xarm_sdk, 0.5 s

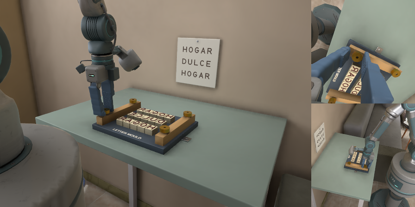R 351 -225 60, 5 -4 -100, 82 -57 7, 35. Base. Camera -348 -220 311, 92 -22 -32, -22 -97 2
arm.set_servo_cartesian([351.2, -225.2, 59.5, 176.0, 0.3, 55.1])
arm.set_gripper_position(329)
base.move(0.0, 0.0, 0.0)

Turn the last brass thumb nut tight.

arm.set_servo_cartesian([351.4, -208.5, 59.0, 176.0, 0.1, 121.9])
base.move(0.0, -0.1, 0.0)
